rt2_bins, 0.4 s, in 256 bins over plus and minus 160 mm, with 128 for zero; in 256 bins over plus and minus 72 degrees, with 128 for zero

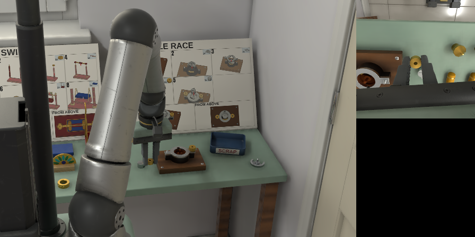R 229 405 55, 0 0 -100, -99 -11 0, 18. Camera -40 -990 995, 21 85 -49, 98 -22 4

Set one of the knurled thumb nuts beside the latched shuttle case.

0 125 126 110 128 128 62 255
